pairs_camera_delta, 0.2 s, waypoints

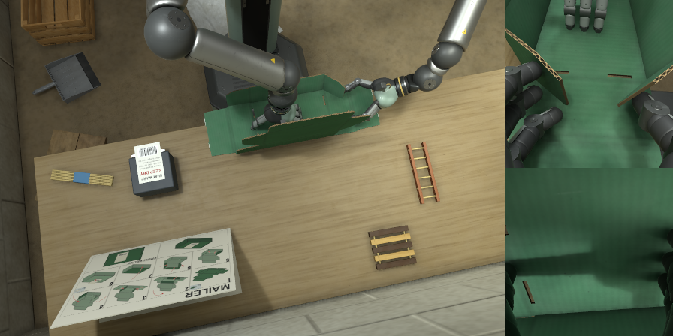R 80 -143 1184, 1 21 98, 98 -18 3, 126, tips 0 -77 144, 23 75 146, 0 75 147, -23 74 146. L 301 -199 1169, -85 25 46, -18 -97 19, 82, tips 0 50 146, 23 -49 147, 0 -50 147, -23 -32 146. Base. Camera 2009, 0 -20 -98

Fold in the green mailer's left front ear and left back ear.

R: position x=-3 y=-2 z=+13 rotation rx=+0.4 ry=-0.5 rz=-0.1 thumb thumb_x=+0 thumb_y=+2 thumb_z=+1 index index_x=+0 index_y=-2 index_z=+2 middle middle_x=+0 middle_y=-1 middle_z=+0 ring ring_x=+0 ring_y=-1 ring_z=+1 | L: position x=-17 y=+4 z=-1 rotation rx=+0.0 ry=+0.0 rz=+0.1 grip=+3 thumb thumb_x=+0 thumb_y=+1 thumb_z=+1 index index_x=+0 index_y=-2 index_z=+0 middle middle_x=+0 middle_y=-3 middle_z=+1 ring ring_x=+0 ring_y=-4 ring_z=+0 | base forward=+0 left=+0 turn_left=+0.0
